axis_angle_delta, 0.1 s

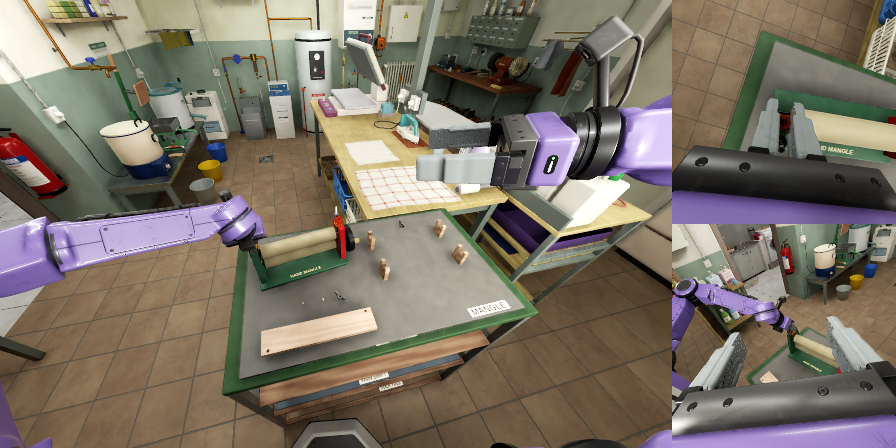R 401 -149 1369, 46 85 -25, 87 -48 -5, 94. L 578 212 1029, 51 16 -85, 31 -95 0, 16. Base. Camera 132 -5 1503, 72 -4 -69, -6 -100 0

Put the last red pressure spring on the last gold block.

right position: 0.0 0.0 0.0
left position: -0.1 0.0 -0.1; gripper: 3.1
base: 0.0 0.0 0.0
